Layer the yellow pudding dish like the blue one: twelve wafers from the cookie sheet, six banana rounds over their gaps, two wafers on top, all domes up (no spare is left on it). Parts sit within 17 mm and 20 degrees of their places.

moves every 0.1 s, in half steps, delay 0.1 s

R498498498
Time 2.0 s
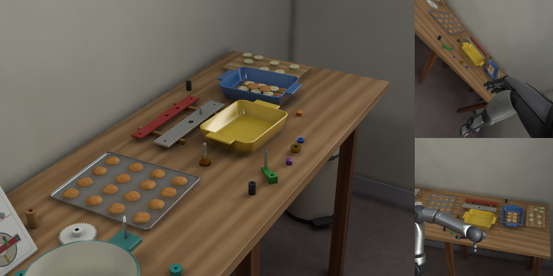C530 R639634568500600500422500562081t513490603i518589604m503590605r489590602e611582500

Rm500499500
Ri498500500m500484499r500491501
Ri496500500m500463488r500464495
Ri496500500m501453468r502446473
Ri497500500m502464463r502457456
Rm501484473r502480461
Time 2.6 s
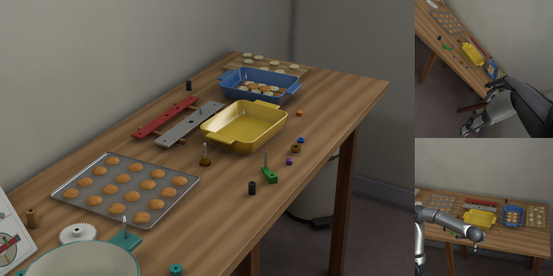C530 R639634568500600500422500562065t513490603i514589604m504545584r490543588e611582500

Rm501496488r501497479
Rm500499495
Rm500500496r500500497
Rm500500497 B503499502
B512496509
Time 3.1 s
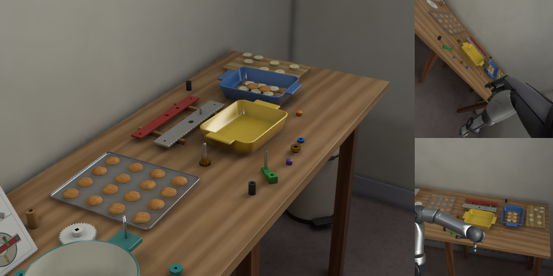C530 R639634568500600500422500562061t513489603i513589604m505536563r492533556e611582500

B523493518
B535489526
B545487533
B553485539
B558483544
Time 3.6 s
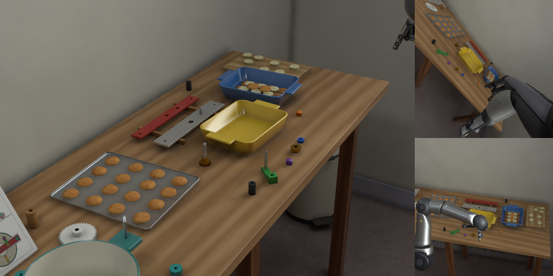C530 R617634582500600500417500555061t513489603i513589604m505536563r491533556e598583511

B561482547
B562483547
B560483546
B557484543
B551485539
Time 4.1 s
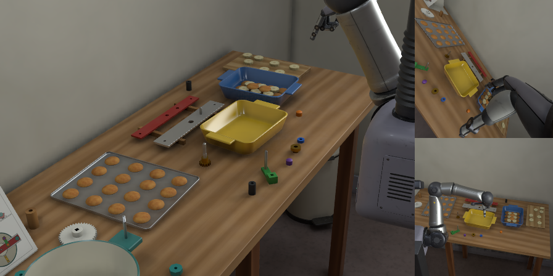C530 R571634605500600500408500540061t513489603i513589604m505536563r491533556e566582530

B543487533
B533490526
B522493517
B511497508
hold
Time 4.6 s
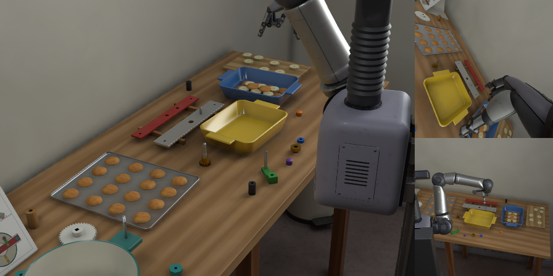C530 R543634614500600500405501531061t513489603i513589604m505536563r491533556e543582540

hold
hold
hold
hold
hold
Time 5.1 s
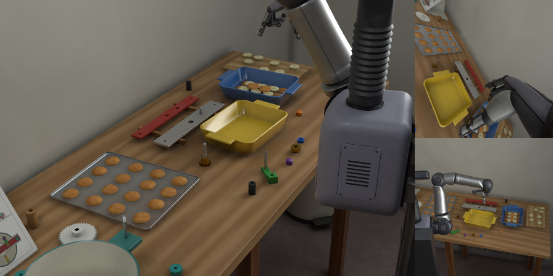C530 R544634614500600500405500531061t513489603i513589604m505536563r491533556e542582541

hold
hold
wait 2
R498500498
R496506496496502496500e500500500
R493514495491502487500e502500500
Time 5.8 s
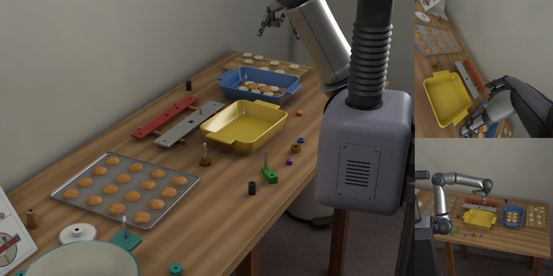C530 R544634614500600500405500531061t513489603i513589604m505536563r491533556e542582541

R487524494486504478500e502498500
R480534496482506468500e504498500
R474540497482508460500e504498500
R468542500485510452500e504498500
R459538505496510445500e504498498
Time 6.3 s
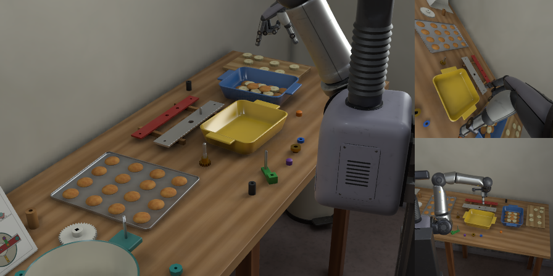C530 R542639613516598490407518533061t513489603i513589604m505536563r491533556e542582541

R446532512509508443500e504496496
R424524517522504446500e504496496
R395514516531498457500e504496498
R363508504531492473500e503500506
R333506483525488489500e502502516
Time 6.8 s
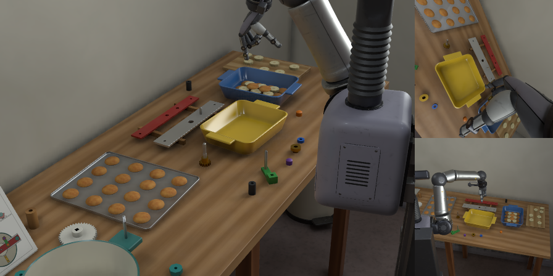C530 R531645616550586494422548539061t513489603i513589604m505536563r491533556e543582541

R312502458516486502500e501504524
R304494433511486513500e501504530
R304482415507488523500e501504530
R312464400505490531500e503504530
R325446391502494538500e505504529
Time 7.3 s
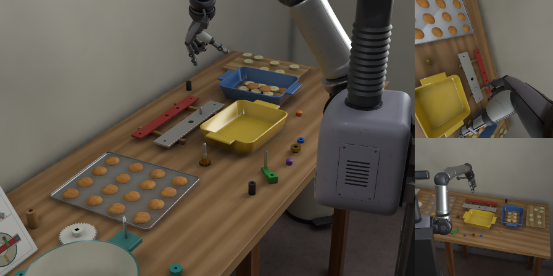C530 R495646608551586509419544538061t513489603i513589604m505536563r491533556e543583545

R342430389499496542500e505502529
R361418392495500546500e505502525
R381410396493502545500e505502523
R404408406489504545500e506502521
R425410419487504541500e508502519
